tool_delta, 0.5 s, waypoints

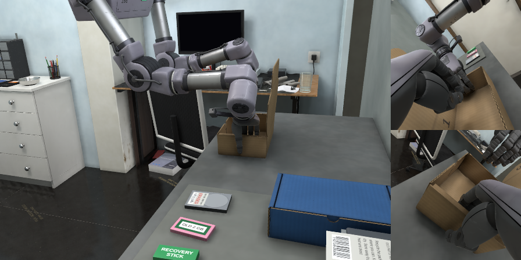R 120 425 987, 1 100 5, 20 -6 98, 19, tips 15 30 124, 22 65 125, 5 65 125, -12 65 122, -32 66 109. L 140 339 1142, -8 88 -46, 16 47 87, 0, tips 15 -45 122, 21 -55 125, 5 -50 125, -11 -51 122, -29 -52 109. Base. Camera 1297, -2 34 94, 100 5 0

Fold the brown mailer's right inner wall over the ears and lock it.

R500500500500500500483t500508501i499490500m500491500r500491500l502491500 L500500500t500498500i500502499m500500500r500500500l500499500 B500500500
